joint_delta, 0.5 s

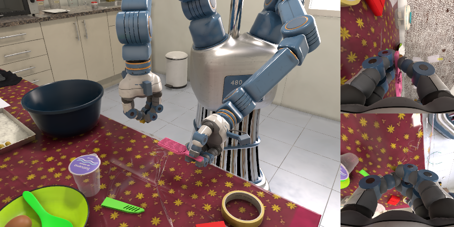R joints 31 43 7 79 -26 49 -126, 522 -423 142, 7 2 -100, -42 91 -1, 0, tips 0 -6 109, 16 7 111, -16 6 111. L joints -7 102 39 56 -28 -26 135, 631 -302 88, 68 -70 -22, 15 -17 97, 0, tips 0 11 116, 15 -10 120, -15 -10 120. Torso joints 128. Camera 1105 -419 466, -87 10 -48, 12 99 -1

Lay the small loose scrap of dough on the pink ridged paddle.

R437586525385483565377501t500503498i500499499m501498498 L505501503498490504504501t500486490i500514492m500515491
